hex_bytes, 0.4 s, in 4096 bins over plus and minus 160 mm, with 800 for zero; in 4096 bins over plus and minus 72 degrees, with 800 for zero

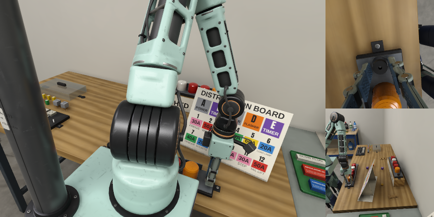R 201 510 459, 0 100 0, -27 0 -96, 33. Base. Camera 558, 4 49 87, 100 -8 0

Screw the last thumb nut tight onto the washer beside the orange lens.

7FA8057F58067FD296C22800800800
